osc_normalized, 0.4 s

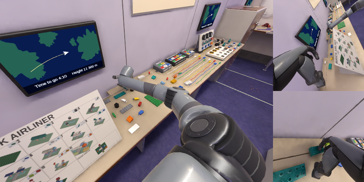R 689 -445 801, -4 4 -100, 73 -68 -6, 26, tips 17 17 108, 27 75 108, 6 44 75, -13 40 67. L 507 308 1200, 0 1 -100, -58 81 0, 25, tips 18 -18 107, 27 -75 109, 6 -44 75, -13 -40 67. Base. Head -40 42. Camera 113 -54 1383, 57 -48 -67, -64 -77 0

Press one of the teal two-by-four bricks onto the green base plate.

[-0.048, 0.045, -0.008, 0.000, 0.000, 0.000, 0.46, 0.000, 0.000, 0.000, 0.000, 0.000, 0.000, 0.000, 0.000, 0.000, 0.000, 0.000, 0.000, 0.000, 0.000, 0.000, 0.000, 0.000, 0.000, 0.46, 0.000, 0.000, 0.000, 0.000, 0.000, 0.000, 0.000, 0.000, 0.000, 0.000, 0.000, 0.000, 0.000, 0.000, 0.000, 0.000, 0.000]
